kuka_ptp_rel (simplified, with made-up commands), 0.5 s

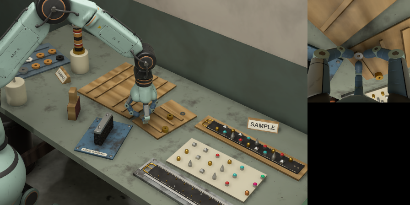R joints 38 27 97 9 48 24, 386 -316 17, -1 0 -100, 37 -93 -1, 25, tips 0 -20 133, 18 10 133, -18 10 133. Torso joints 147. Base. Camera -756 -1236 1133, 65 49 -58, 62 -78 2

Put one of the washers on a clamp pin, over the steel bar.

PTP_REL {A1 0.03, A2 0.11, A3 0.12, A4 0.04, A5 -0.22, A6 -0.08}
GRIP(9.4)
SET_thumb({thumb_x 0.0, thumb_y 5.2, thumb_z -0.1})
SET_index({index_x -7.3, index_y -4.1, index_z -0.2})
SET_middle({middle_x 7.5, middle_y -4.1, middle_z -0.6})
